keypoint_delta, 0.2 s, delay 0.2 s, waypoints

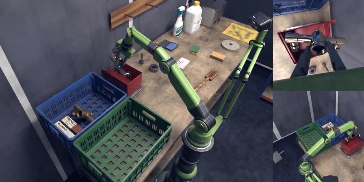R -78 819 1042, -30 94 16, -76 -33 56, 44. Camera 1047, 2 72 70, 100 -3 0

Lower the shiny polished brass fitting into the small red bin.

R503565517499498498505508474
